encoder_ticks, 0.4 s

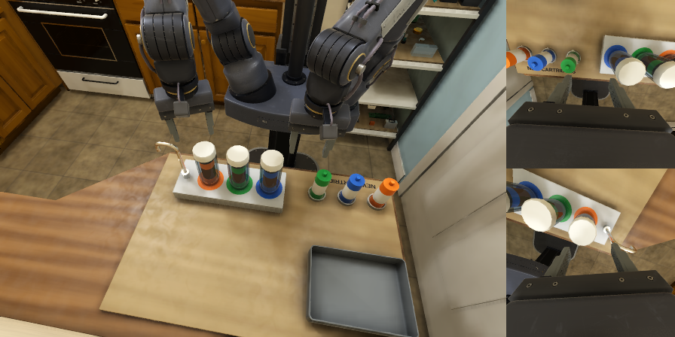R joints -4 15 5 102 -23 68 171, 424 -220 222, 0 0 -100, 46 -89 0, 70. L joints -36 28 -9 97 -15 65 36, 422 52 215, 0 0 -100, 1 -100 0, 64. Torso joints 523. Base. Camera 814 -12 660, -58 -9 -81, -17 98 1
2006,2219,2103,3206,1788,2824,3992,70,1638,2362,1947,3154,1878,2793,2458,64,523,0,0,2048

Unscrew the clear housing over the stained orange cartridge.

1674,2260,1713,3199,1906,2783,4012,70,1638,2361,1947,3153,1878,2795,2457,64,522,0,0,2048
